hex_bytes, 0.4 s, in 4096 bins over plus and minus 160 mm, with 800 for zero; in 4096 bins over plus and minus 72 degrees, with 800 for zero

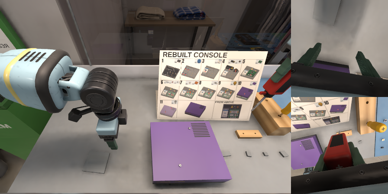R 414 247 305, 0 100 0, 100 0 3, 42. L -99 410 211, 0 100 0, -1 0 100, 85. Base. Head 0 48. Camera 521, 0 74 68, 100 0 0

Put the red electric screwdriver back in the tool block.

A90C648118047FE81EBB2800800800800800800398800800800800800
